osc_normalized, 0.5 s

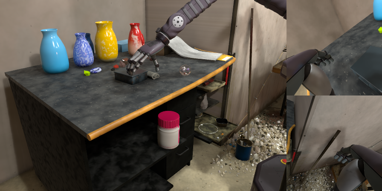R 560 73 1078, 0 0 -100, 100 0 0, 114, tips 15 -24 137, 21 109 141, 4 109 141, -13 110 136, -28 111 118. L 117 863 859, 6 20 -98, 51 -85 -14, 114, tips 16 31 134, 21 -116 138, 4 -116 137, -13 -116 132, -29 -117 114. Camera -881 823 1182, 91 4 -41, 3 -100 -3

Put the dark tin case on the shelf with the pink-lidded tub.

[0.000, -0.001, 0.000, 0.000, 0.000, 0.000, -1.00, 0.000, 0.000, 0.000, 0.000, 0.000, 0.000, 0.000, 0.000, 0.000, 0.000, 0.000, 0.000, 0.000, 0.000, 0.000, 0.374, 0.209, 0.064, 0.001, -0.016, 0.295, -1.00, -0.007, -0.002, 0.008, 0.000, 0.000, 0.000, 0.000, 0.000, 0.000, 0.000, 0.000, 0.000, 0.000, 0.000, 0.000]
